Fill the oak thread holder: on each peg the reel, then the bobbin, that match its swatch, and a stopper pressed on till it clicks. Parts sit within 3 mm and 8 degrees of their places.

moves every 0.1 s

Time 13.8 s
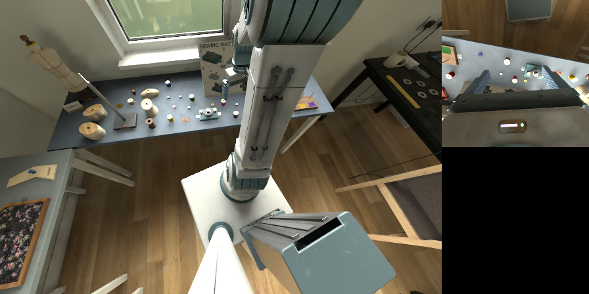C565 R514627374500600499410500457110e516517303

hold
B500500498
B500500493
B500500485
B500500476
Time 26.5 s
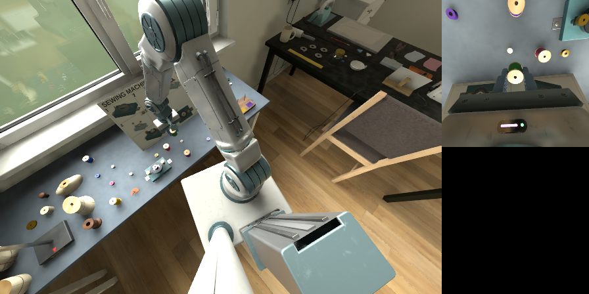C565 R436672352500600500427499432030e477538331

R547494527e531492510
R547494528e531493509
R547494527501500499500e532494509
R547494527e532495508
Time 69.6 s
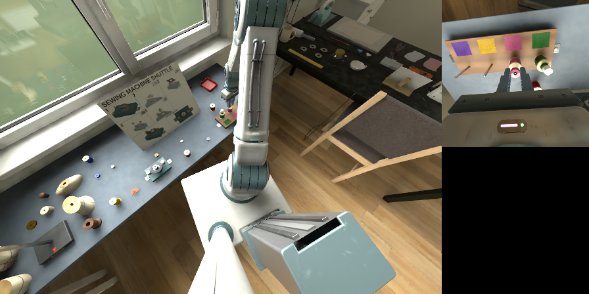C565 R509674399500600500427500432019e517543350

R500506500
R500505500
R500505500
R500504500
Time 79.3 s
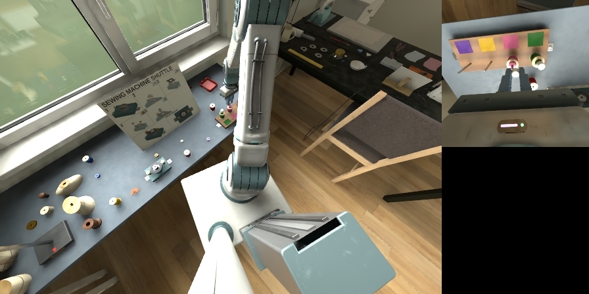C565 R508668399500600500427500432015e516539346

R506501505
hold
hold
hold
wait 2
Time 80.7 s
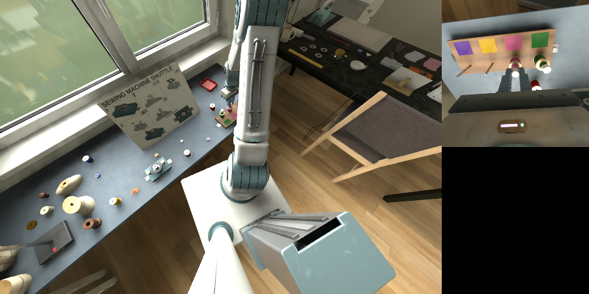C565 R509672399500600500427500432015e517542348

R500503500
hold
hold
R500504500
R500507500
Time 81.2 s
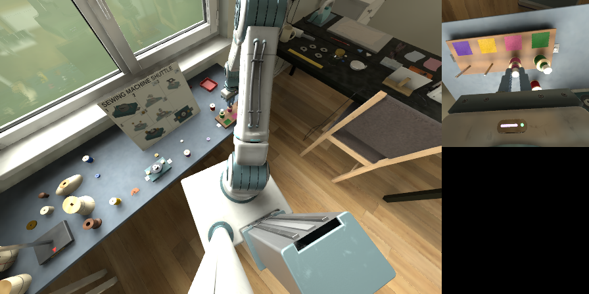C565 R509673399500600500427500432015e517542349

R500508500
R500511500
R500512500
R500513499
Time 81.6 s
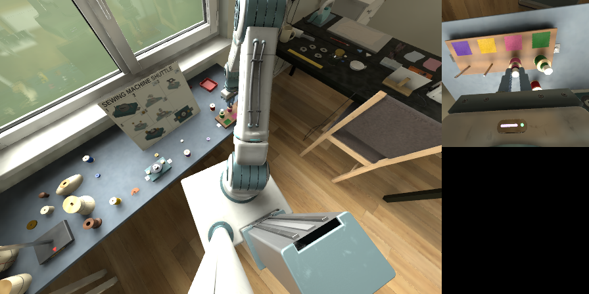C565 R509673400500600501427501432015e516543350

R500513499
hold
hold
R500506499
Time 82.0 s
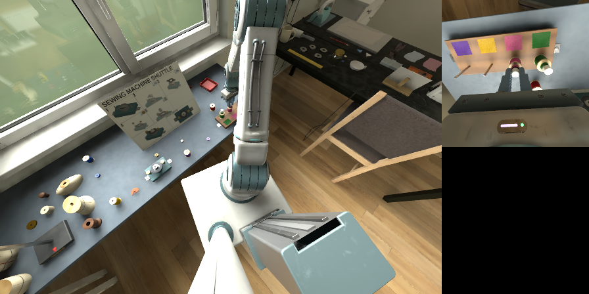C565 R509673400500600501427501432015e517543350

R500500499
R500498499
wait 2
R500500500
hold
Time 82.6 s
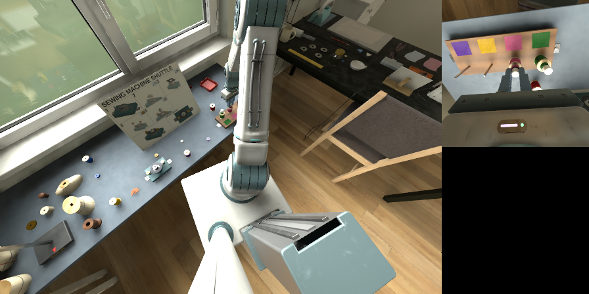C565 R509673399500600500427500432015e517542349

hold
hold
R500500500500500500537
hold
hold
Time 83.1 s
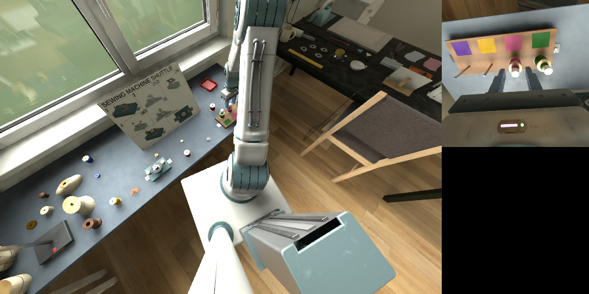C565 R509673399500600500427500432052e517543349

hold
R498495498
R494483493
R486476485
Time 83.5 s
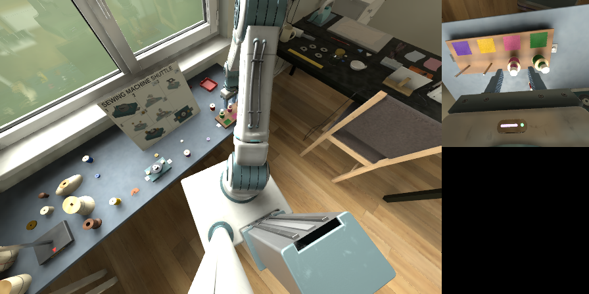C565 R508670398500600500427500432052e516540347

R473482475
R464493467
R460500463
R460502462
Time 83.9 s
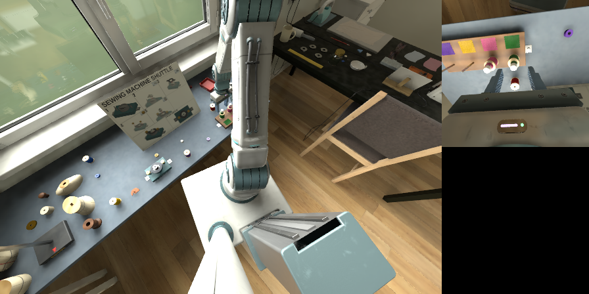C565 R494666385500600501427501432052e508534338

R461503463
R461504463
R461505463
R460505462
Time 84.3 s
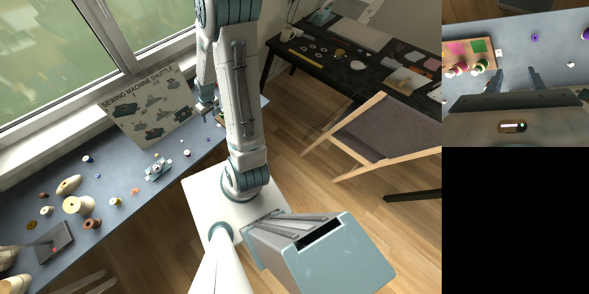C565 R478667368500600501427501432052e497531332

R460504462
R461504463
R461504463
R461504463499500501500
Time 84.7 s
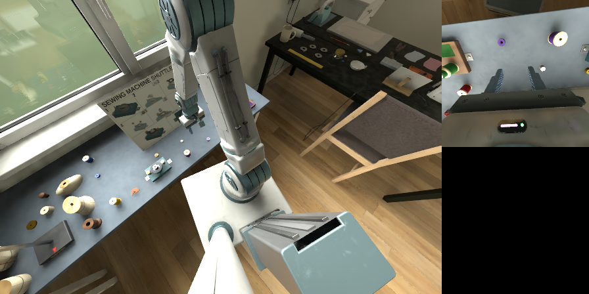C565 R463669354501600501427501432052e485531324

R460504462
R461505462
R461505462
R461504462
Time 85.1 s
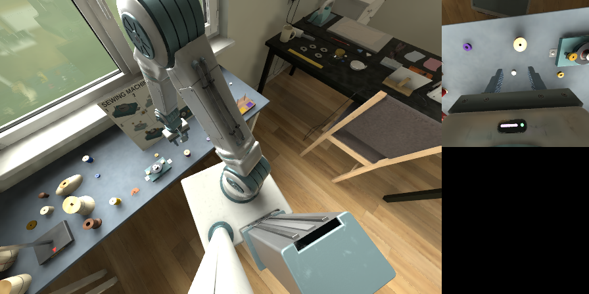C565 R444671336500600500427500432052e474532316

R461504463
R461504463
R461504462
R460504462
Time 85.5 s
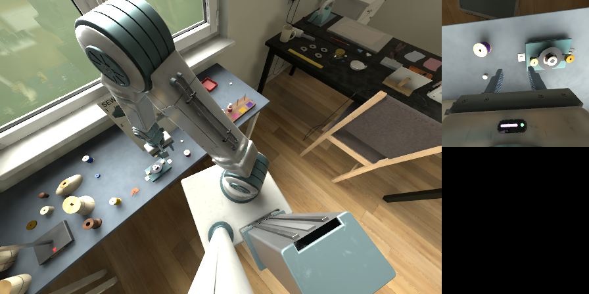C565 R428673319500600501427501432052e463535305

R461504462
R461504463
R462504463
R461504463
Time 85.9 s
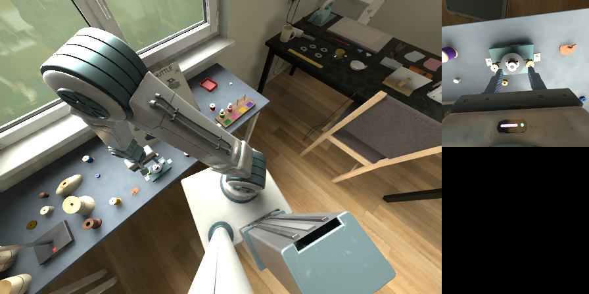C565 R411675303500600501427501432052e453540294

R461504462
R462504462
R462504462
R461504463
